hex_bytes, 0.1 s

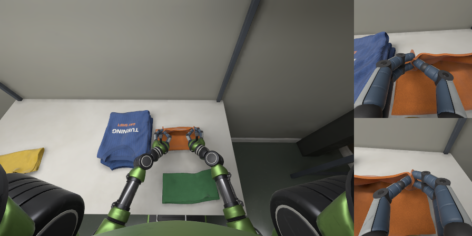R 105 772 405, 0 37 93, 99 -14 6, 0, tips 0 -11 144, 12 6 144, -12 6 146. L -84 770 392, 1 37 93, 99 13 -6, 0, tips 0 9 142, 12 -5 144, -12 -5 145. Base. Head 0 57. Camera 1664, 0 84 54, 100 0 0

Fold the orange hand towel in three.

7CC7F97FD7EF8767EEFFF8008008008008008008008008007CA8077FA80D875815FFF800800800800800800800800800800800800800800
